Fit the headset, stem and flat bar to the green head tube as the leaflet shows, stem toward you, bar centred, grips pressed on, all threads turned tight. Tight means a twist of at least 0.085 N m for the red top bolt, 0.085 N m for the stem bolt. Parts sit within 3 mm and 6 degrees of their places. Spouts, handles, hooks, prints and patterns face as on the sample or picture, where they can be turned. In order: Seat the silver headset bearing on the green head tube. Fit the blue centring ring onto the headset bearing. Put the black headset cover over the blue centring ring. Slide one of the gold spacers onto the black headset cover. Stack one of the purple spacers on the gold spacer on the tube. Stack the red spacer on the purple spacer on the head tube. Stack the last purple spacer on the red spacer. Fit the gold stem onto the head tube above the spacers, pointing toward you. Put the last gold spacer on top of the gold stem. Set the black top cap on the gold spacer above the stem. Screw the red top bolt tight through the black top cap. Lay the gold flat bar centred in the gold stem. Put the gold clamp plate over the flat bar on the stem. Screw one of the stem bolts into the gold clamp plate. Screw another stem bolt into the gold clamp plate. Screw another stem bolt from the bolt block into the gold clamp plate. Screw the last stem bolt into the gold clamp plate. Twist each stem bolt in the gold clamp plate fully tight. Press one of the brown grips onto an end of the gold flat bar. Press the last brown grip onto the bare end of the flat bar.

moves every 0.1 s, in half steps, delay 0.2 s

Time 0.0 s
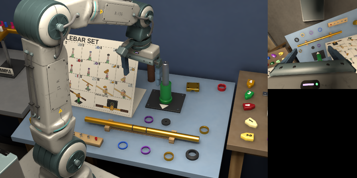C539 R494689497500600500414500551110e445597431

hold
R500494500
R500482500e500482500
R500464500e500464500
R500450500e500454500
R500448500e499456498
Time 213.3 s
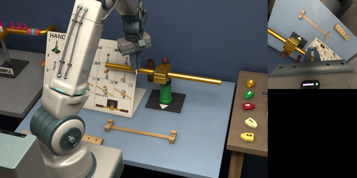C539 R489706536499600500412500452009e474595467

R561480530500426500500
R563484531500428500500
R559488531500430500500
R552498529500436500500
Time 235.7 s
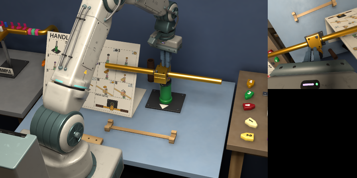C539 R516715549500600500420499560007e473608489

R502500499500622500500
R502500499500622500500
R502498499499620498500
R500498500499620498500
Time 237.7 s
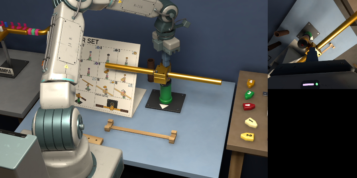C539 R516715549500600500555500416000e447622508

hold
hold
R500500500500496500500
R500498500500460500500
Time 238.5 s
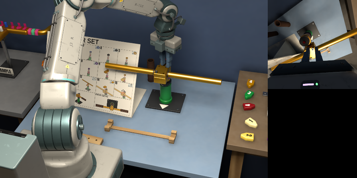C539 R516715549500600500588500452017e450618505

R500498500500376500500
R500500500500378500500
R500500500500378500500
R500500500500378500500
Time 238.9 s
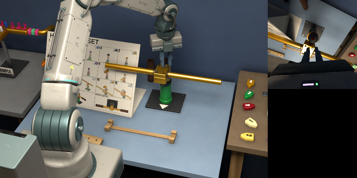C539 R516715550500600500593500537017e456614500

R502500499500378500500
R501500497500378500500
R500500500500378500500
R500500500500378500500
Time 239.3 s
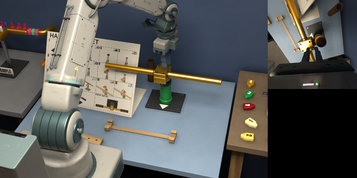C539 R516715549500600500541500591017e461612497

R500500500500378500500
R500500500500378500500
R500500500499378498500
R499502498497380499500
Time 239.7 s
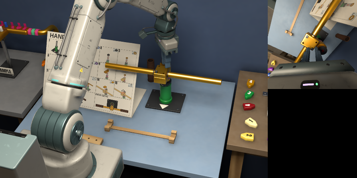C539 R516715550500600500456500590017e468609492

R499502498498380501500
R500500500498378501500
R502500499500378500500
R500500500500378500500
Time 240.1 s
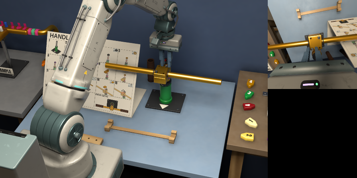C539 R516715549500600500403500525017e474609488

R500502500500378500500
R500502500500378500500
R500502500498378501500
R500500500498378501500
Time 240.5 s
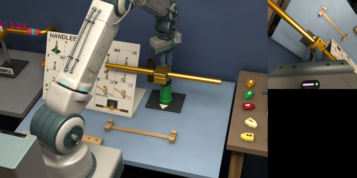C539 R516715550500600500419500442017e481609484

R500500500500378500500
R500500500500380500500
R499502498500378500500
R500502500500378500500
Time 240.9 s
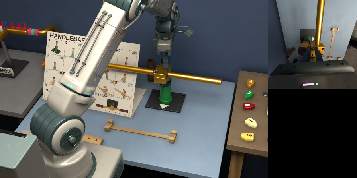C539 R516715549500600500503500400017e489611479

R500502500500378500500
R500504500498378501500
R500506500498382501500
R500504500500418500500e534520482
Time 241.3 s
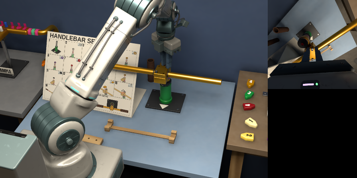C539 R516716550500600500579500438017e496614475

R500500500500464500500
hold
R498500501500500500500
hold
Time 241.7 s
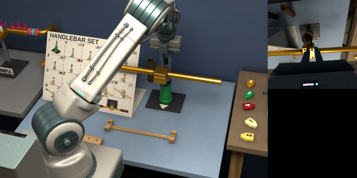C539 R516716549500600500596500471017e501616473

R502500499500500500483
R502500499
R500500500
hold
